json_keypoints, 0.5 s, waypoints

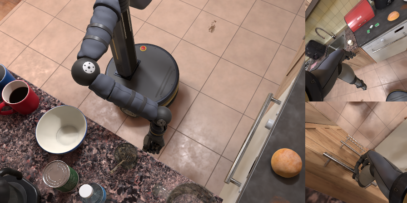R 367 -666 894, -12 -89 -44, 5 43 -90, 0, tips 17 40 105, 19 51 107, 7 44 64, -10 43 57, -22 41 52. L 438 -54 1332, 0 0 -100, -100 0 0, 96, tips 15 12 123, 21 -106 124, 4 -106 125, -13 -107 122, -28 -104 102. Camera 563 -900 2063, -20 37 -91, 91 42 -3
{"right": {"points": [380.4, -559.2, 947.0, 366.0, -670.6, 903.5, 367.0, -661.9, 885.5], "thumb": [17.2, 40.0, 104.7], "index": [19.3, 50.8, 107.1], "middle": [6.9, 44.3, 64.2], "ring": [-10.0, 42.6, 56.9], "little": [-21.9, 41.4, 52.2]}, "left": {"points": [437.6, -53.9, 1451.8, 379.6, -53.7, 1331.8, 495.6, -53.7, 1331.8], "thumb": [15.0, 12.0, 123.1], "index": [21.1, -105.6, 124.2], "middle": [4.0, -106.2, 125.3], "ring": [-12.6, -106.9, 121.5], "little": [-28.2, -104.4, 102.2]}}

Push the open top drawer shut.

{"right": {"points": [380.6, -562.4, 946.7, 366.4, -673.9, 903.3, 367.4, -665.1, 885.2], "thumb": [18.2, 47.7, 100.3], "index": [21.2, 43.9, 101.9], "middle": [6.3, 44.1, 68.0], "ring": [-10.2, 41.6, 59.9], "little": [-21.0, 40.4, 54.2]}, "left": {"points": [437.6, -53.2, 1451.8, 379.6, -53.1, 1331.8, 495.6, -53.1, 1331.8]}}
